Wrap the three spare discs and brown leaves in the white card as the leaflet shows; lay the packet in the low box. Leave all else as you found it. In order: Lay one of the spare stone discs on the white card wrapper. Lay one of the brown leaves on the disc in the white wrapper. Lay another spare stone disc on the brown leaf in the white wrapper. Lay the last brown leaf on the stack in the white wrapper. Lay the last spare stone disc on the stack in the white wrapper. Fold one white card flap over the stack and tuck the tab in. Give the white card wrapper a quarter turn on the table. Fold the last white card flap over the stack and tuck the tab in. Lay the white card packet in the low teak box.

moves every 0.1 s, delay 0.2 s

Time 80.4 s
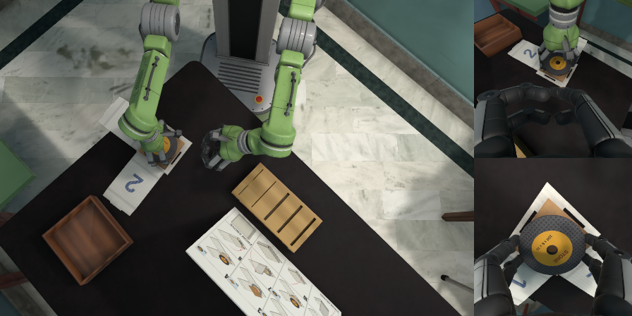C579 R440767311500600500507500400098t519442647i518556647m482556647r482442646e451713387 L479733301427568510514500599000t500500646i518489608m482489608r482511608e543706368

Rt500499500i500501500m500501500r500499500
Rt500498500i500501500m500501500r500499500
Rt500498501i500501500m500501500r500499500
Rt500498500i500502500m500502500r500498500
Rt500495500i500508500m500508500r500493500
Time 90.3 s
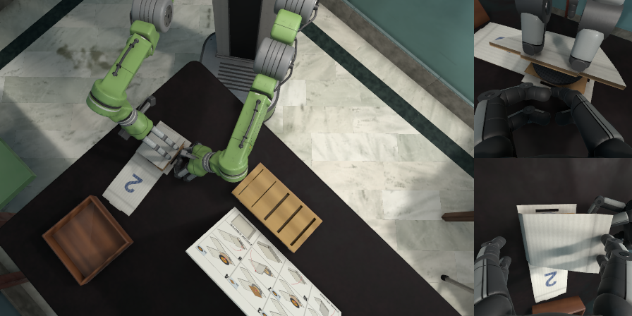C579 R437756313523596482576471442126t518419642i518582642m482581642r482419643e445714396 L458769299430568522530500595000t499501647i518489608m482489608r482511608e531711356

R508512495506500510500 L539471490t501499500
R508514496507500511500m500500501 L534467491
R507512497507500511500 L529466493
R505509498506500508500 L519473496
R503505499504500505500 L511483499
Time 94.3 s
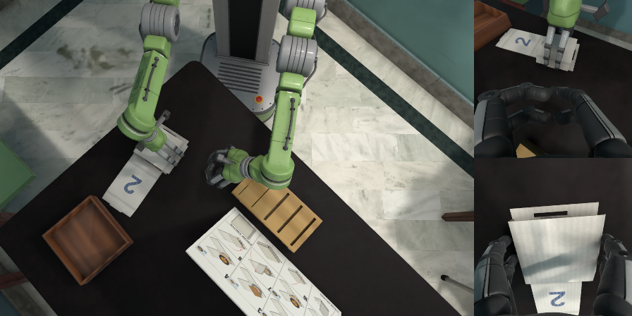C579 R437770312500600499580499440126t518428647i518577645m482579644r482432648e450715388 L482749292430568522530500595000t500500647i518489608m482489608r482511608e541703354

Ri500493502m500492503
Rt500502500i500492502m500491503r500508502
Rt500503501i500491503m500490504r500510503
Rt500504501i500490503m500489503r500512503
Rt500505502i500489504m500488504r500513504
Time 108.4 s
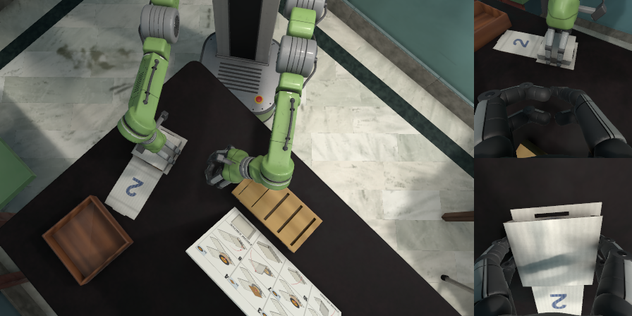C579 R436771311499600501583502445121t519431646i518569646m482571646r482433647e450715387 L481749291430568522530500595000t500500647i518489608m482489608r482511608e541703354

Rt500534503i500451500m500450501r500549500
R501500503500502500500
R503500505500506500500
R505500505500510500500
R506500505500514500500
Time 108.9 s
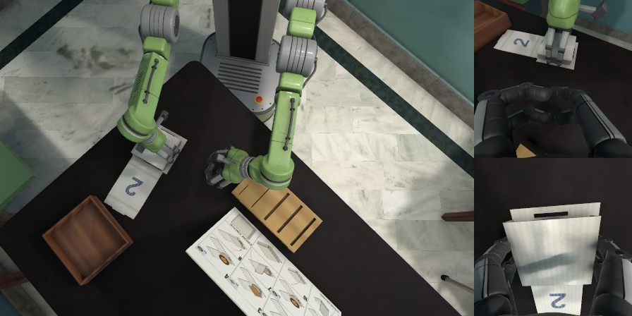C579 R437771312499600501582502443117t519433647i518566647m482567647r482435648e450715388 L481749291430568522530500595000t500500647i518489608m482489608r482511608e541703354

R505500504500517500500
R504500503500518500500
R503500501500518500500
R503500501500518500500
R502500501500519500500
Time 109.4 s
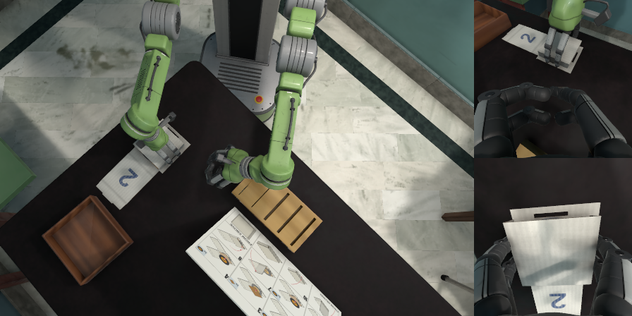C579 R439771313499600502563502422117t519433647i518566647m482568647r482435648e451714389 L482749292430568522530500595000t500500647i518489608m482489608r482511608e541703354

R501500501500519501500
R501500500500518500500
R501500500500518500500
R501500500500518500500
R501500500500518500500
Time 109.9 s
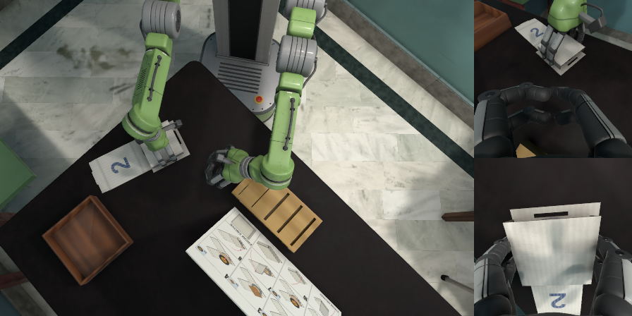C579 R440771313500600502533502406117t519433647i518566647m482568647r482435648e451712389 L482748292430568522530500595000t500500647i518489608m482489608r482511608e541703354

R501500500500519500500
R501500500500519500500e500499497
R501500500500518500500
R501500500500518500500
R501500500500518500500
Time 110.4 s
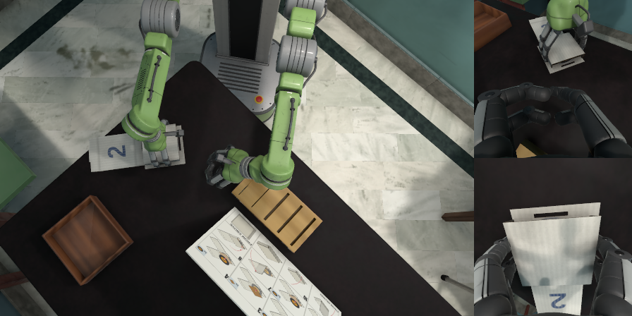C579 R441771312501600502500502400117t519433647i518566647m482568647r482435648e451710388 L482749292430568522530500595000t500500647i518489608m482489608r482511608e541703354

R501500500500518500500m500451501r500547500
R501500500500518500500
R501500501500518500500
R501500501500518500500
R501500500500518500500e500502497 Le500498498
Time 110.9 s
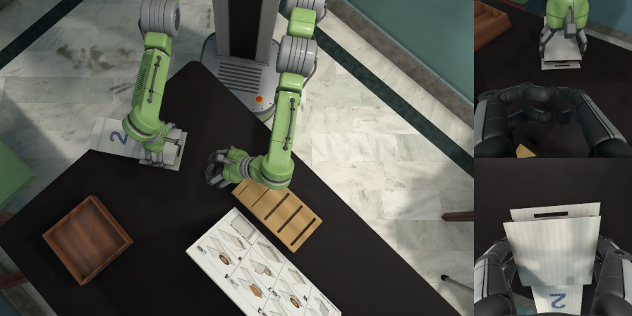C579 R441771312501600501467502406117t519433647i518566647m482568647r482435648e451708388 L482749292430568522530500595000t500500647i518489608m482489608r482511608e541703354

R501500500500518500500
R501500500500516500500
R500500500500512500500
R500500501500508500500t500525503i500463502m500463503r500535502
R500500501500505500500t500508502i500488503m500488503r500512503
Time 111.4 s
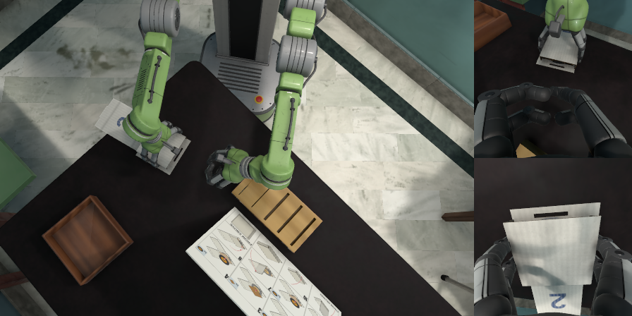C579 R442771311501600501440502420117t519433647i518566647m482568647r482435648e451708388 L482748292430568522530500595000t500500647i518489608m482489608r482511608e541703354

Rt500499500i500501500m500501500r500499500
Rt500499500i500501500r500499500
Rt500499500i500501500m500501500r500499500
Rt500499501i500502501m500501501r500499501
Rt500495500i500506500m500505500r500495500
Rt500489496i500513496m500512496r500488496
Rt500489495i500515494m500513494r500489495
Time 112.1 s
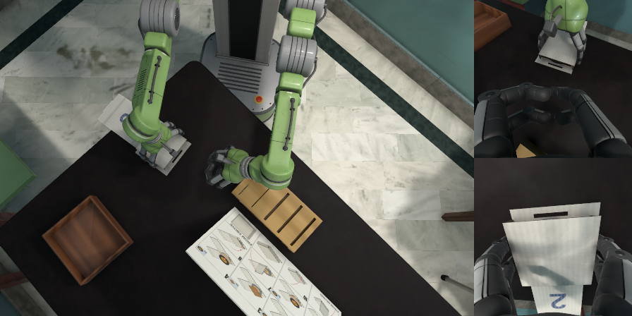C579 R442771311501600501435502424125t519429647i518570647m482572647r482431648e451708388 L482749292430568522530500595000t500500647i518489608m482489608r482511608e541703354

Rt500494497i500510495m500507496
Rt500499499i500502498m500501499
Ri500498500m500498500r500498499
hold
hold
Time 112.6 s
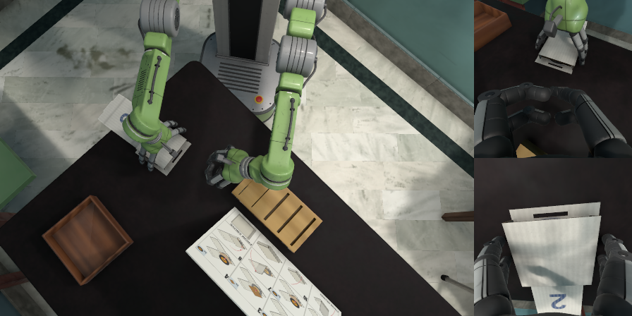C579 R441771311502600501435502424126t519418643i518582642m482582642r482419643e451708388 L481749291430568522530500595000t500500647i518489608m482489608r482511608e541703354

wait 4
R500499502
R500497502
R500494501
R500489501
R500484501
R500477502
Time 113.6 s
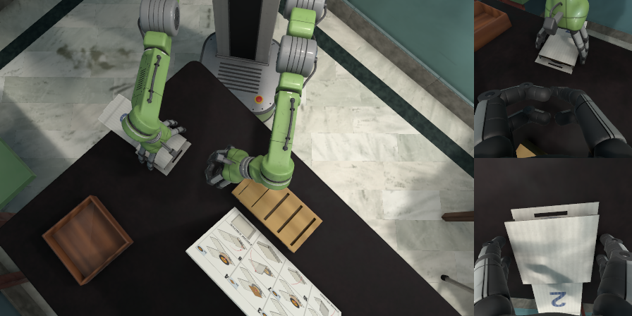C579 R441768311502600501435502424126t519419643i518581642m482581642r482419643e451707388 L481749291430568522530500595000t500500647i518489608m482489608r482511608e541703354

R501473502
R500476501
R500484501
R500491501
hold
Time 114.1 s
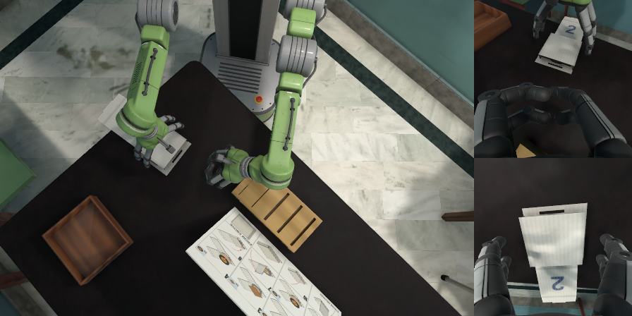C579 R441757311501600501435502424126t519419643i518581642m482581642r482419643e451701388 L482748292430568522530500595000t500500647i518489608m482489608r482511608e541703354

R501498501
hold
hold
hold
R496499504499497500500 Le500494497
R491498508498494500500
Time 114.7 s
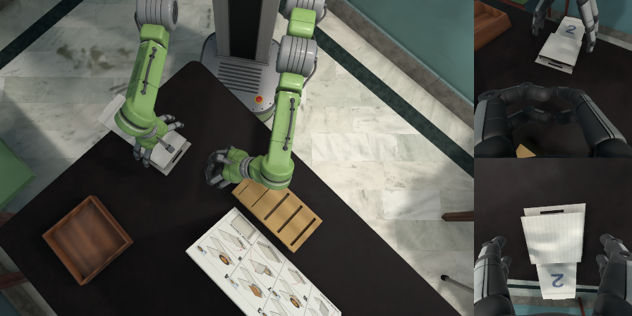C579 R442756311501600501435502424126t519419643i518581642m482581642r482419643e451700387 L481749292430568522530500595000t500500647i518489608m482489608r482511608e541703354

R485497513495491499500
R481496516493488499500
R477495518492485499500
R476496520492484499500
R476496520492484499500
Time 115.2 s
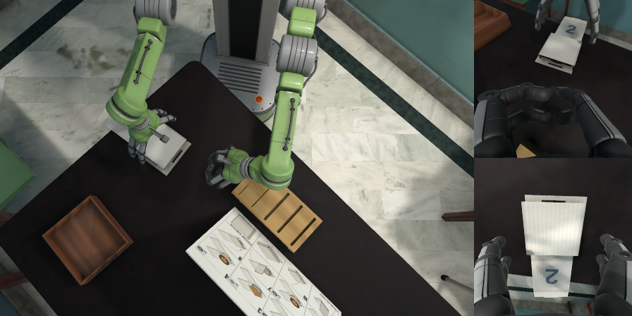C579 R435755316503600493448495415126t519419643i518581642m482581642r482419643e449705398 L481749292430568522530500595000t500500647i518489608m482489608r482511608e541701354

R475497519493484499500
R476500518493484499500
R476504518492484499500
R477508519492484499500
R477510519492484499500
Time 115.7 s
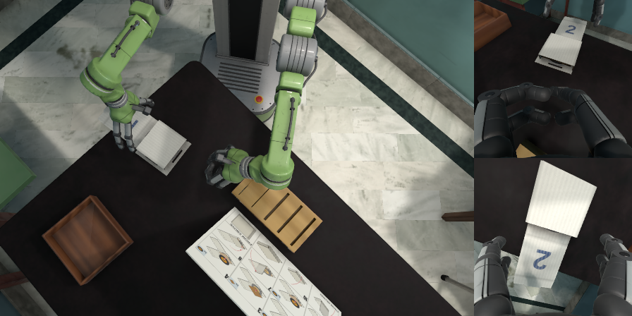C579 R422754326509597480476482405126t519419643i518581642m482581642r482419643e445711410 L481749292430568522530500595000t500500647i518489608m482489608r482511608e541701353

R477511518492484499500
R477511518492484499500
R477511518492484499500
R478512518492484499500
R477511518492484500500 L497500503
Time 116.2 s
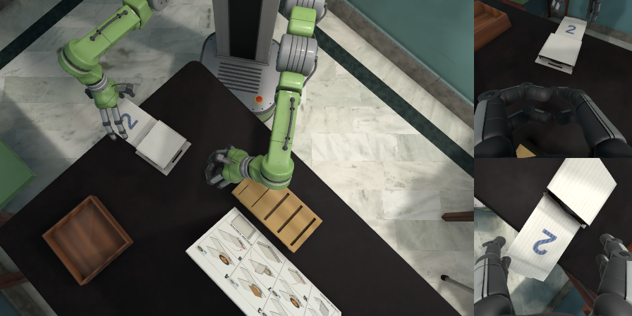C579 R409760336519593469504467406126t519419643i518581642m482581642r482419643e442717418 L481749292430568522530500595000t500500647i518489608m482489608r482511608e541701353

R477511517492484500500 L492501505500501500500
R477511517492484499500 L486501508
R477511518492484499500 L481502510500501500500
R477511518492484499500 L478503512500502500500
R477511518492484499500 L477502512
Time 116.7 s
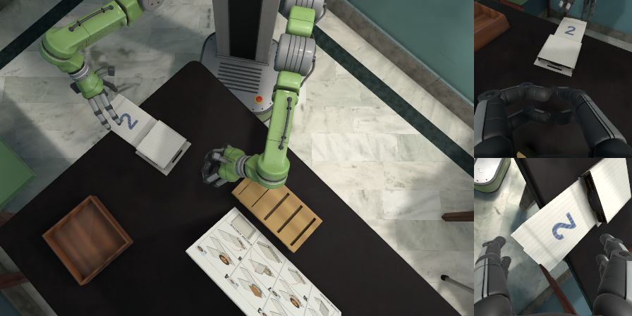C579 R397766345531587462531453417126t519419643i518581642m482581642r482419643e435721420 L477749294431568523531500595000t500500647i518489608m482489608r482511608e539702355

R477511517492484499500 L476503512500502501500
R478511517492484500500 L477504512
R478512517492485500500 L478505511500501500500
R479514517492486499500 L478507511500501500500
R481520516492488497500 L480510510
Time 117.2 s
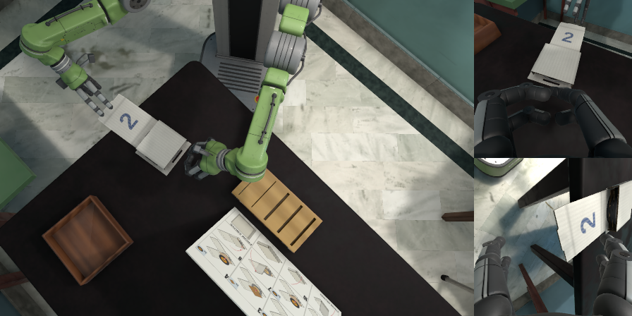C579 R385772354544580460552441438126t519419643i518581642m482581642r482419643e422721419 L464752300431568525534500594000t500500647i518489608m482489608r482511608e533704357

R484528513492491496500 L481513509
R490535508493496495500 L482514508
R497538503495499495500 L484513507
R502531500497500497500 L489509505
R504519499499500499500 L494505503
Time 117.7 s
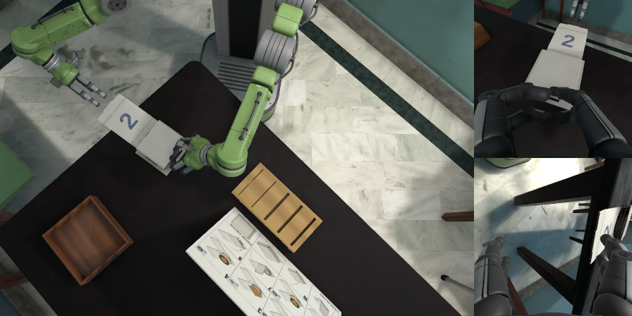C579 R377787361557570457556429457126t519419643i518581642m482581642r482419643e408724418 L453758305432568526535499594000t500500647i518489608m482489608r482511608e527707359

R504509500500501500500 L498502503
R503503500500501500500 L500501503
L501500502
R502500500
hold
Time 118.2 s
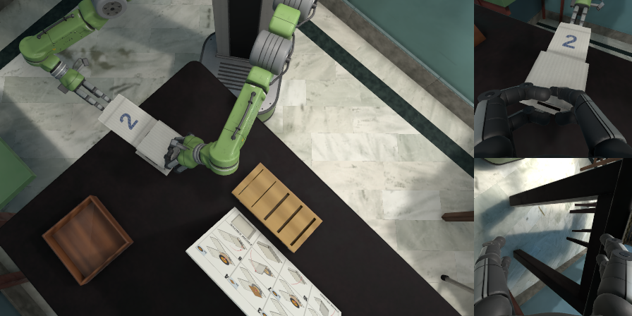C579 R378795360559567456553426459126t519419643i518581642m482581642r482419643e407725417 L450761306431568526535500594000t500500647i518489608m482489608r482511608e526708359

hold
hold
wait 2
R502498501 L502499501
hold
L502499501
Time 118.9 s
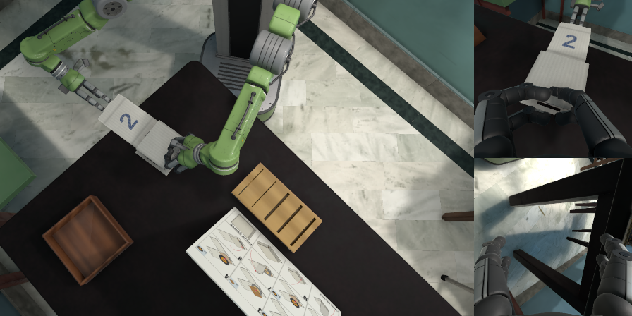C579 R378795360559568456554426459126t519419643i518581642m482581642r482419643e407726418 L450761306431568526535500594000t500500647i518489608m482489608r482511608e526708359

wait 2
R504498499 L501501501
R508498496499500500500 L501504501
R512497493 L502507501
R515494491 L502508501
R514484491 L501507501
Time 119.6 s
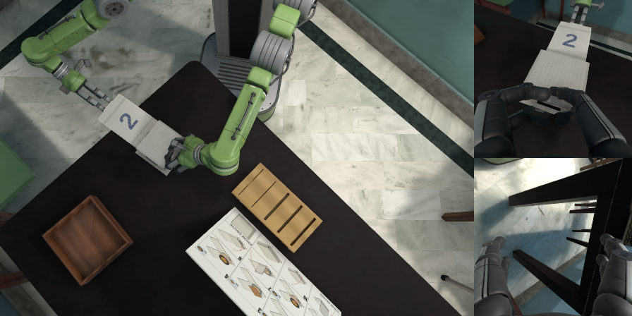C579 R380795358559567455554426459126t519419643i518581642m482581642r482419643e410727417 L450763306431568526535499594000t500500647i518489608m482489608r482511608e526708359

R512474493500500501500 L501505501
R508464495 Le499509500
R507459496 L501504502
R509456494501500501500 Lt499500500
R513456492 Lt498500500
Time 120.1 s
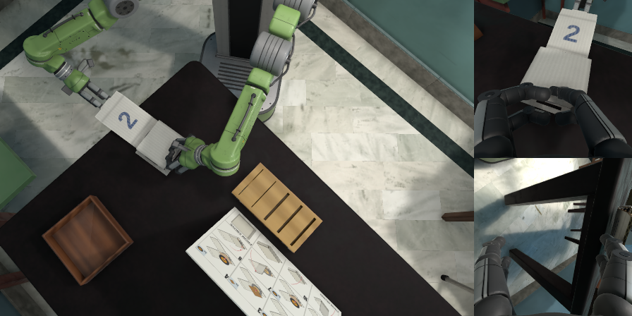C579 R385782354557568455555427459126t519419643i518581642m482581642r482419643e417724418 L450764306431568525535500594000t501500647i518489608m482489608r482511608e526711359

R517457488501499501500
R521458485502499502500m500501500
R525461483503499503500 Lt498500499
R528465481503500503500
R531470478503500503500 Lt498502500
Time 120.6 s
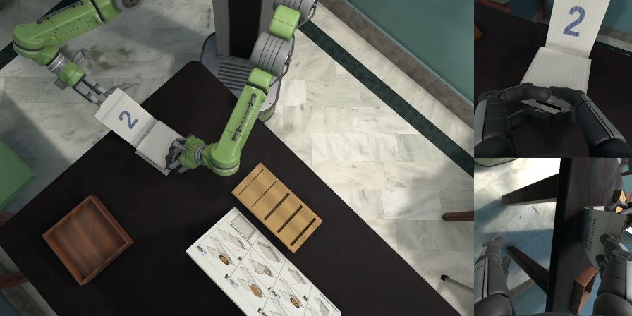C579 R394759348554572457558431456126t519419643i518581643m482581643r482419643e425715417 L450764306431568525535500594000t501500647i518489608m482489608r482511608e526711359

R534474476502499504500 Lt498499499
R537480474503499504500 Lt498500500
R538486473503500504500 Lt498498499
R538493473503500504500m500502499 Lt498501500
R538498473502500503500 Lt498499499
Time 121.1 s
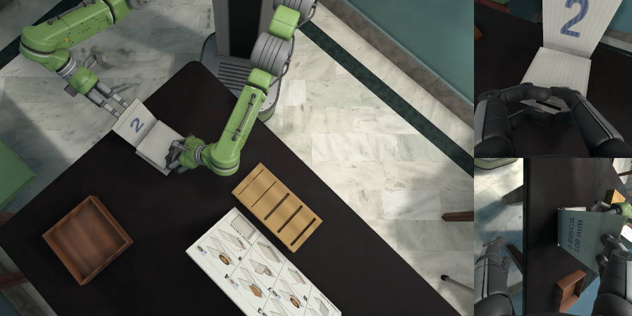C579 R411746335549579462563438452126t519419643i518581643m482581643r482419643e434711413 L450764306431568526535500594000t500499647i518489608m482489608r482511608e526711359

R535504475502500503500m500502499 Lt498501499
R531508478502500503500 Lt498504500
R524507483501500502500 Lt498505500
R516505489 L502503501t498502499
R508502496500500501500 L502499502t498506501
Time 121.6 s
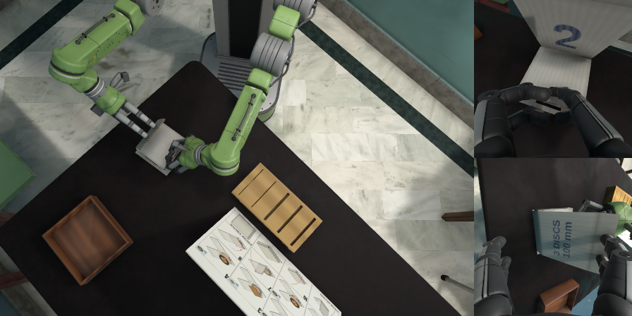C579 R428747322544583466566445449126t519419643i518581642m482581642r482419643e440712407 L450764306431568525535500594000t500499646i518489608m482489608r482511608e526711359

Rm500499500 L504495501t498507501
R502499501 L511495494t499505501
L518498487t500500501
Ri500501500 L515506490t500496501
L508512497
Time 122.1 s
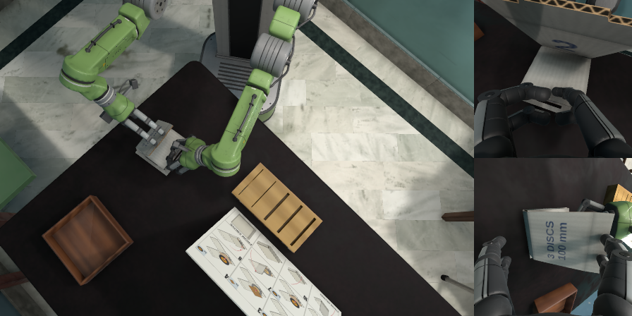C579 R431748319543584467567445449126t519419643i518581642m482581642r482419643e440713407 L452763303431568526535500594000t500504646i518489608m482489608r482511608e528709357

L502514501t501497500
R501499501 L500512502499500500500
R503501499501500501500 L499511502
R507504496502500503500i500501499 L499508502
R512507493504500507500 L500504501
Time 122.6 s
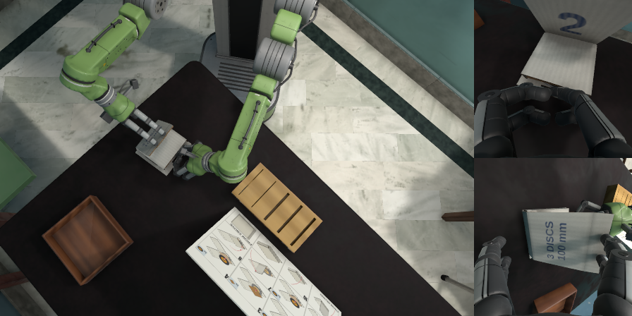C579 R431748319543584467567446449126t519419643i518581643m482581642r482419643e441713406 L455770302431568526535500594000t500500647i518489608m482489608r482511608e528710355

R514509491507500509500
R514509491508500511500 Lt499500500
R511507492508500511500
R508505495506500509500
R505502497504500506500m500501500 Lt498500499
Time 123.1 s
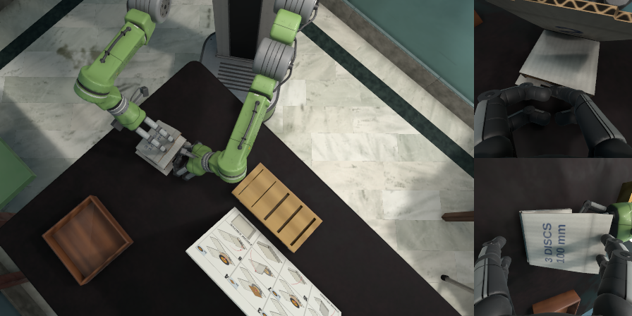C579 R437753315531592476574461444126t519419643i518582642m482581642r482419643e444711400 L455771301431568525535500594000t501500647i518489608m482489608r482511608e527710355

R502501499502500504500 L501500503
L502497502t498501499
L508495499t498499499
Ri500499501 L516494496t500501500
R503501501501501502500 L527490493
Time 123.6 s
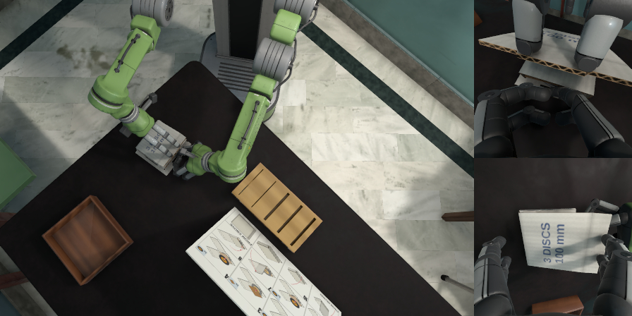C579 R438754314523596482576471442126t519419643i518582642m482582642r482419643e446711398 L455770301431568525535500594000t499501646i518489608m482489608r482511608e528710355

R505505499503501504500 L536485490t501502501
R506509497505500507500 L540478488t501500501
R507512496507500509500i500499500 L538471488t501499500
R507514497508500511500m500499500 L534467490t500499500
R506513498507500511500 L528466492
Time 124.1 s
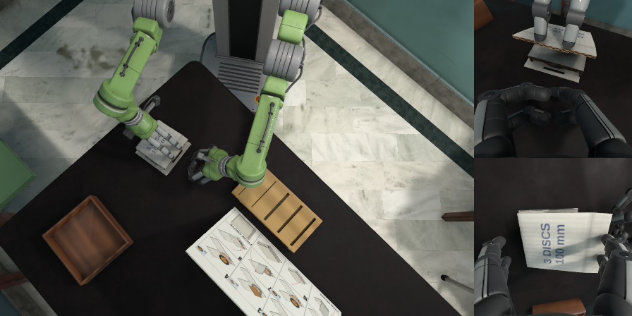C579 R439757313516598487578479441126t519419643i518582642m482582642r482419643e448710394 L471762295431568525534500594000t500501647i518489608m482489608r482511608e537707353

R504508499505500508500 L519473495
R502505500503500505500 L511482499
R500502501502500503500 L506491501
R500501501 L502495501
L501498501
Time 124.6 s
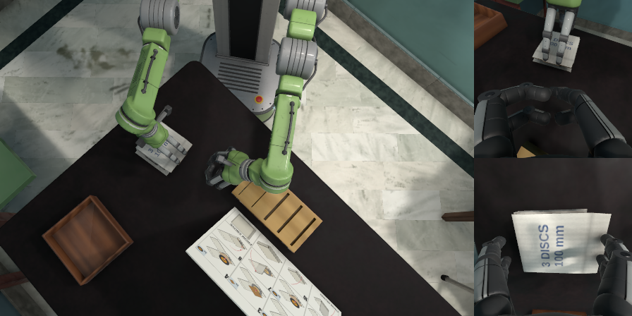C579 R441763312502600498579497439126t519419643i518581642m482581642r482419643e451709389 L482749291431568525535500594000t500500647i518489608m482489608r482511608e541701351

Ri500499501
hold
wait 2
R500500501
R499501501 L499499502
hold
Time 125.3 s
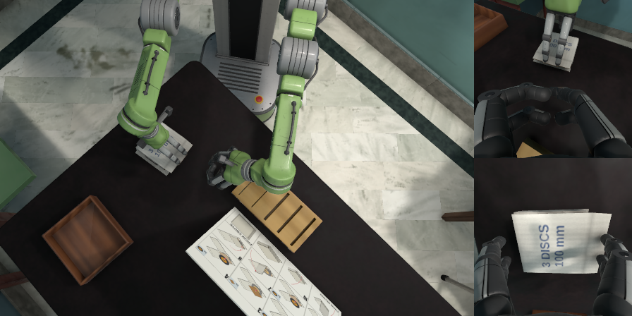C579 R441763312502600498579498439126t519419643i518582642m482581642r482419643e451709389 L483749291431568525535500594000t500500647i518489608m482489608r482511608e541700351

L499499502
hold
hold
R500501502
R500503502
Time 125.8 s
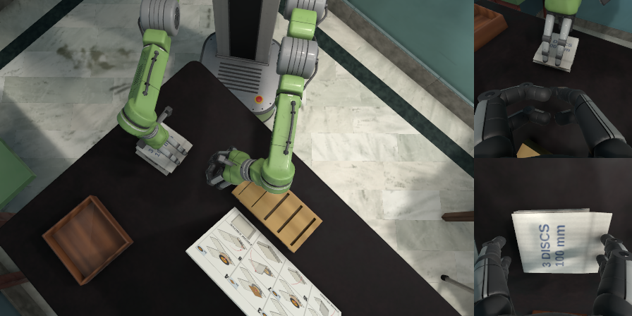C579 R441763312502600498579498439126t519419643i518582642m482581642r482419643e451709389 L482749291431568525535500594000t500500647i518489608m482489608r482511608e541700351

R498506502500500501500
R497508503501500501500
R496509504501500502500i500498501
R495510505501500502500t500503502i500495503m500499501r500504502
R495511506t500506503i500492504m500492505r500506503
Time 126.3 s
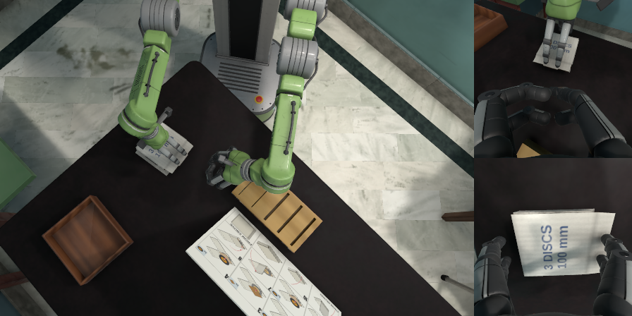C579 R440766312501600499580499439126t519419643i518583642m482583641r482419643e451711390 L482749291431568525535500594000t500500647i518489608m482489608r482511608e541700351

R494512506502500502500m500488506 L500499501
R495512505t500504502m500492505r500505503
R496511504i500490505m500491505r500504502
Ri500496502m500497501r500503501
hold
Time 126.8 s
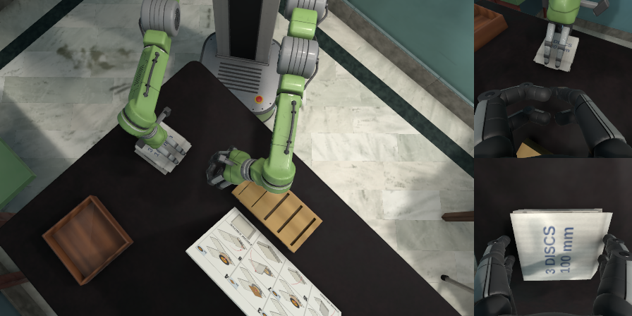C579 R438769313501600498580499440126t519425646i518584641m482584642r482426646e450713391 L483748291431568525535500594000t500500647i518489608m482489608r482511608e541700351

Rt500501500
Rt500501500m500497502
R499503504t500501500i500495502m500497501
R499502504501500501500
R499501503i500495502
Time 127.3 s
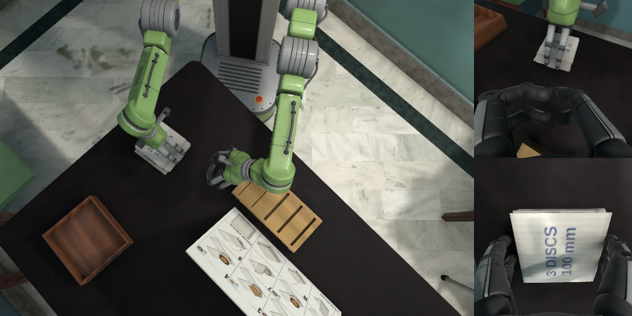C579 R438770314500600499580499440126t519427646i518586640m482586640r482428647e450713391 L483748291431568525535500594000t500500647i518489608m482489608r482511608e541700351

R499499503501500501500i500497502m500498501
Ri500497501m500499501
Ri500491504m500493503r500507502
Rt500502500i500488505m500489505r500510503
Rr500509503
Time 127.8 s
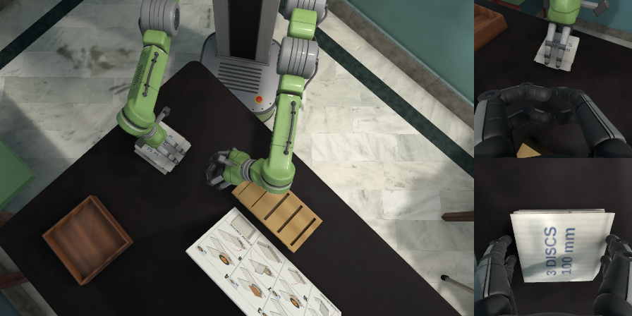C579 R438769314501600499579499439126t519427646i518586639m482586639r482429647e450713391 L482748291431568525535500594000t500500647i518489608m482489608r482511608e541700351

Ri500491504
Rm500494503
hold
hold
hold
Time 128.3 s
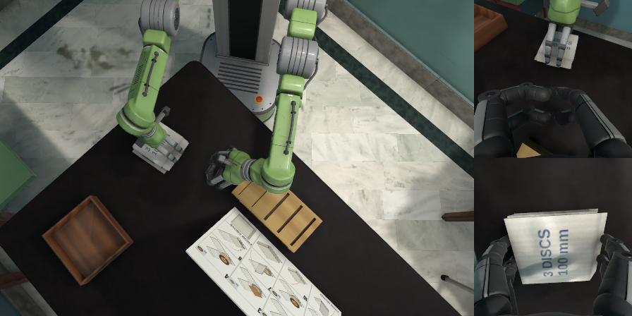C579 R438769314501600499580499439126t519429646i518580642m482581642r482434649e450713391 L482748291431568525535500594000t500500647i518489608m482489608r482511608e541700351

hold
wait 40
R500502501
R500503501502500502500
R500503501502500503500
R500503501502500503500
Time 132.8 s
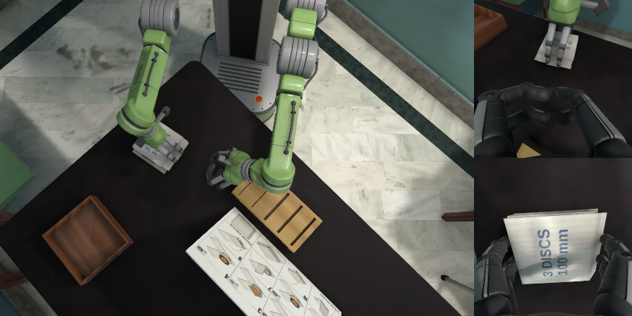C579 R438769314500600499580499439126t519429646i518580642m482581642r482433649e450713391 L482748291431568525535500594000t500500647i518489608m482489608r482511608e541700351

R500504501502500503500m500495502
hold
R500504502502500502500
hold
hold
